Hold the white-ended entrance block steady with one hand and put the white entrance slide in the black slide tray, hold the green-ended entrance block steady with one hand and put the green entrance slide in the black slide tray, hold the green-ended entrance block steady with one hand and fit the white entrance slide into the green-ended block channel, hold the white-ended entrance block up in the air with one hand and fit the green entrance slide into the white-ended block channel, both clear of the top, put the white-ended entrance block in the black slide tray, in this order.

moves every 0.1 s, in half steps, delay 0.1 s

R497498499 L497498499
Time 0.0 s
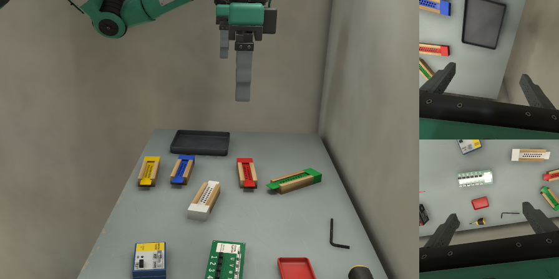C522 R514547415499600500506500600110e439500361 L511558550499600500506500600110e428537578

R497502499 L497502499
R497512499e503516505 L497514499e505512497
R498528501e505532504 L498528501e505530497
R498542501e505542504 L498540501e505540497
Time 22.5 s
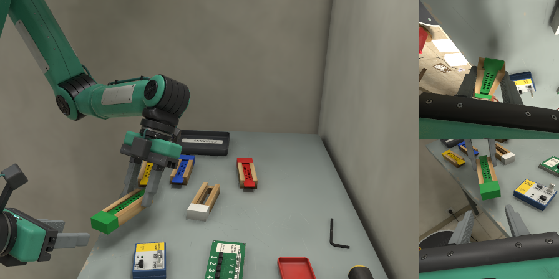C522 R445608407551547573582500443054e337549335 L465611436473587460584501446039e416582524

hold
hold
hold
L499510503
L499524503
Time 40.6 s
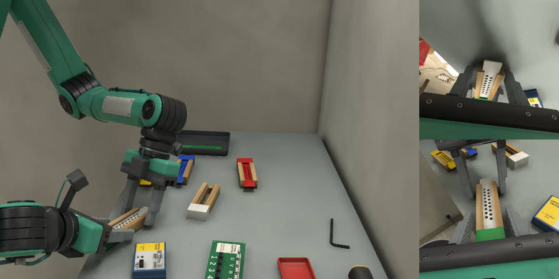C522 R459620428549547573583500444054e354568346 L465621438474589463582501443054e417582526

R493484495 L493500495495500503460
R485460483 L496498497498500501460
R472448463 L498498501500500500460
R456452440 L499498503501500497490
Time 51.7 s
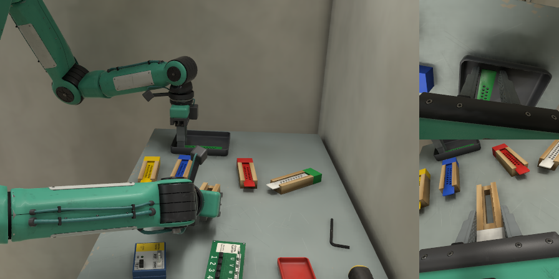C522 R499620456522546586597499476039e403577375 L482623537500600500508500600033e397586571

R497498499500500500500
hold
hold
hold
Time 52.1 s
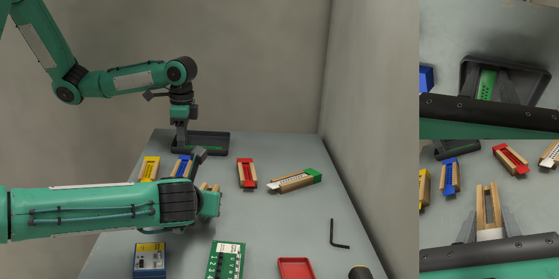C522 R499620456522547586597500476039e403577374 L482623537500600500508500600033e397586571

hold
R500498500
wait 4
L499504498
hold
hold
L499504498500502500467
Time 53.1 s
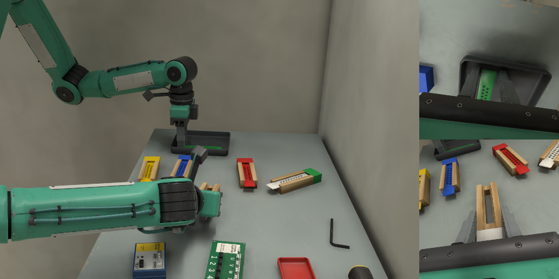C522 R499620456522547586597500476039e403577374 L482623537500600500508500600033e398586571

hold
hold
hold
L498502501
R499490498 L498492501
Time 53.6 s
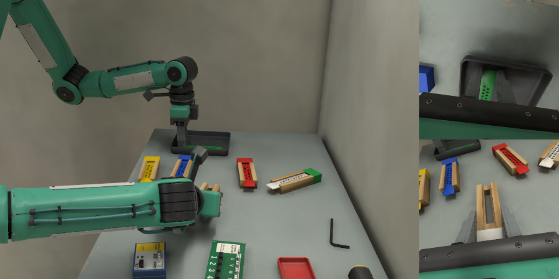C522 R499620456522547586597500476039e403577374 L482623536500600500509500600024e398586571

R499478498 L498478501
R498460501 L501456497500504500500
R496446502 L504444491500514500500
R497438499 L518452482500534500500
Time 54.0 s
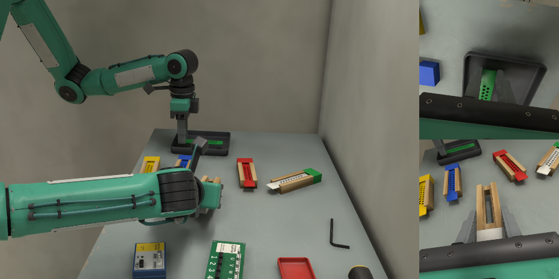C522 R499614456522547586597500476039e403576372 L483616536500600500512500599024e399586572

R497438499 L532464470500554500500
R498450501 L540474464500566500500
R497466499 L545480461500574500500
R497482499 L546480458500578500500
